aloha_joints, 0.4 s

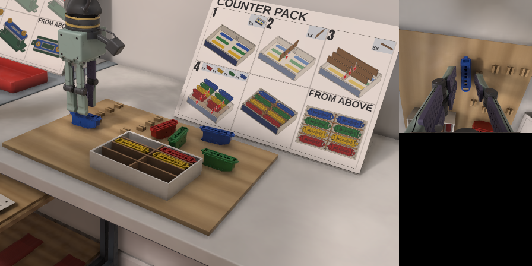R joints -60 106 84 103 -107 -92 -137, 711 56 886, 0 0 -100, 100 5 0, 31. Torso joints 583. Camera 44 -477 1236, 83 34 -43, 42 -90 10
[-1.047, 1.858, 1.465, 1.792, -1.873, -1.607, -2.383, 0.26, 0.583]

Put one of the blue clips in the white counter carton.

[-1.045, 1.838, 1.485, 1.807, -1.848, -1.589, -2.392, 0.26, 0.583]
